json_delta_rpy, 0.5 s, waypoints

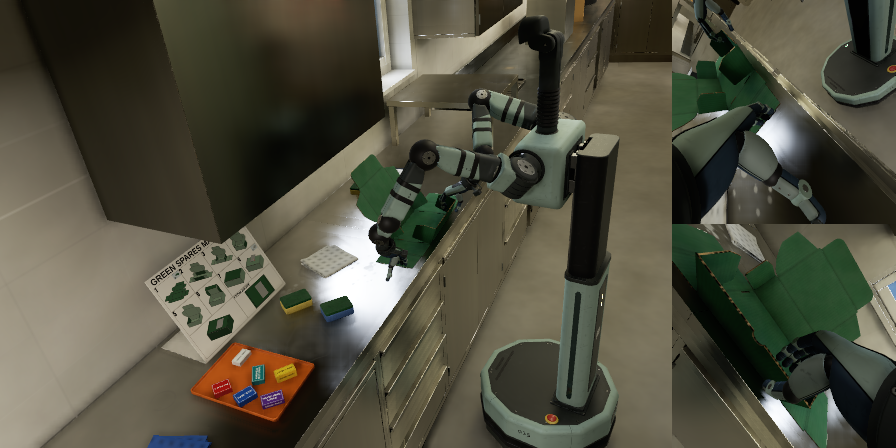R 396 11 969, 13 4 -99, 95 28 13, 31, tips 13 17 104, 18 61 105, 3 62 105, -10 62 102. L 388 439 936, -3 19 -98, -14 97 19, 81, tips 13 31 89, 18 -110 89, 3 -111 91, -11 -111 88. Base. Camera -450 1673 1975, 57 -66 -48, -80 -59 -14

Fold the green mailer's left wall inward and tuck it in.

{"right": {"position": {"x": 6.2, "y": 0.4, "z": -18.6}, "thumb": {"thumb_x": 0.2, "thumb_y": 0.6, "thumb_z": 0.0}, "index": {"index_x": 0.0, "index_y": 0.1, "index_z": 0.0}, "middle": {"middle_x": 0.0, "middle_y": 0.1, "middle_z": 0.0}, "ring": {"ring_x": 0.0, "ring_y": 0.1, "ring_z": 0.0}}, "left": {"position": {"x": 0.2, "y": -0.2, "z": 0.0}, "thumb": {"thumb_x": 0.4, "thumb_y": -0.4, "thumb_z": 0.5}, "index": {"index_x": -0.1, "index_y": 0.0, "index_z": -0.1}, "middle": {"middle_x": 0.1, "middle_y": -0.3, "middle_z": -0.3}, "ring": {"ring_x": 0.1, "ring_y": 0.4, "ring_z": -0.1}}}
